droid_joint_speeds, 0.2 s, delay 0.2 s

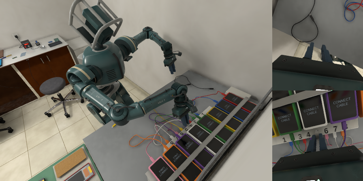R joints 79 13 -75 69 56 -93 73, 609 -74 121, 32 -12 -94, -36 -93 0, 11. L joints 54 91 -57 130 77 -70 35, 380 357 121, 34 -4 -94, -12 -99 0, 27. Torso joints 375. Base. Camera 660 -546 766, -45 60 -66, 85 52 -10

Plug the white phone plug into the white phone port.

[0.01, -0.02, 0.01, -0.12, 0.01, 0.05, -0.12, 1.00, 0.00, -0.01, 0.00, -0.01, 0.00, -0.01, 0.00, 0.76, 0.000, -0.002, 0.000, 0.00]
